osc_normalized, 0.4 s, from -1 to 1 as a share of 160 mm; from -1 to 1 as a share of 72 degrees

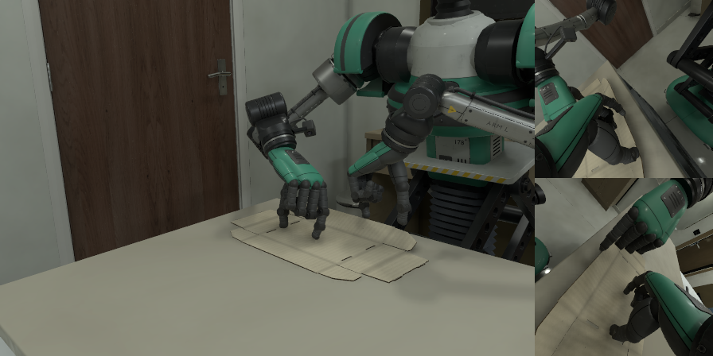R 463 -53 16, 19 0 -98, 1 100 0, 40, tips 14 9 124, 15 86 125, 6 43 74, -10 40 66, -21 39 59. L 368 51 39, -1 11 -99, 4 99 11, 42, tips 15 -8 125, 18 -86 126, 6 -43 74, -10 -40 66, -21 -39 59. Base. Camera 1052 521 319, -65 -72 -25, -74 67 -3

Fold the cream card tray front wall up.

[0.000, 0.000, 0.000, 0.000, 0.000, 0.000, 0.12, 0.011, -0.006, -0.004, 0.008, -0.004, 0.004, 0.000, 0.000, 0.000, 0.000, 0.000, 0.000, 0.000, 0.000, 0.000, 0.128, -0.002, 0.075, 0.000, 0.000, 0.000, 0.14, 0.000, 0.000, 0.000, -0.009, 0.001, -0.002, 0.000, 0.000, 0.000, 0.000, 0.000, 0.000, 0.000, 0.000, 0.000, 0.000, 0.000, 0.000]
